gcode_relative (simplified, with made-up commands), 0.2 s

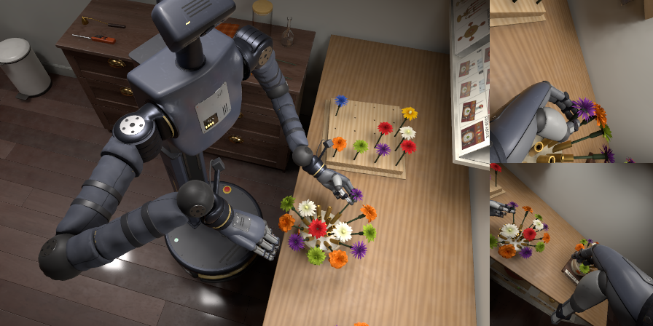R 442 -220 1240, 0 -1 -100, 87 49 0, 96, tips 15 -12 123, 21 106 124, 4 106 125, -13 107 122, -28 104 102. L 544 186 959, 87 -49 3, -42 -71 57, 3, tips 15 -36 123, 23 -55 124, 6 -54 124, -10 -43 56, -22 -42 51. Base. Camera 650 -461 2076, -36 40 -84, 75 66 -1

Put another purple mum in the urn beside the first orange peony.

T2 G91 G1 X0.1 Y-0.4 Z-0.2 A0.0 B0.0 C0.0 S0.0
T2 M100 (thumb) -0.4 3.3 1.5
T2 M100 (index) 0.4 -1.3 0.6
T2 M100 (middle) 0.4 -1.0 1.0
